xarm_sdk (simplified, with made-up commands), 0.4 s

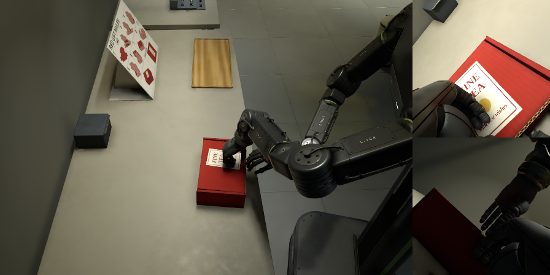R 466 64 42, 64 24 -73, 68 26 68, 26, tips 13 20 105, 18 59 105, 3 59 105, -10 59 102, -23 61 92. L 524 76 92, -31 -1 -95, -95 -2 31, 16, tips 12 -25 104, 17 -53 105, 3 -53 105, -11 -54 102, -23 -56 92. Base. Camera 463 847 991, 15 -68 -72, -97 -22 1
right.set_servo_cartesian([466.1, 64.1, 42.2, 136.9, 0.1, 110.8])
right.set_gripper_position(275)
right.move_thumb(12.6, 20.3, 104.7)
right.move_index(17.8, 58.5, 105.4)
right.move_middle(3.3, 59.3, 105.5)
right.move_ring(-10.2, 59.3, 102.4)
right.move_little(-23.0, 61.0, 91.9)
left.set_servo_cartesian([524.2, 76.0, 92.4, 161.8, -0.1, -88.6])
left.set_gripper_position(168)
left.move_thumb(12.4, -24.8, 104.2)
left.move_index(17.4, -53.4, 105.3)
left.move_middle(3.4, -53.3, 104.9)
left.move_ring(-10.5, -54.4, 102.4)
left.move_little(-22.9, -55.8, 92.1)
base.move(0.0, 0.0, 0.0)

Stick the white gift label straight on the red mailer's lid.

right.set_servo_cartesian([466.1, 64.4, 41.6, 137.0, 0.1, 110.8])
right.set_gripper_position(277)
right.move_thumb(12.8, 20.4, 104.6)
right.move_index(17.8, 58.7, 105.4)
right.move_middle(3.3, 59.2, 105.1)
right.move_ring(-10.2, 59.5, 102.4)
right.move_little(-23.0, 61.3, 91.9)
left.set_servo_cartesian([524.8, 72.6, 107.3, 161.9, -0.1, -88.6])
left.set_gripper_position(174)
left.move_thumb(12.5, -24.6, 104.2)
left.move_index(18.0, -54.1, 105.1)
left.move_middle(3.4, -52.7, 104.6)
left.move_ring(-10.5, -54.5, 101.6)
left.move_little(-22.9, -55.6, 92.1)
base.move(0.1, 0.0, 0.0)
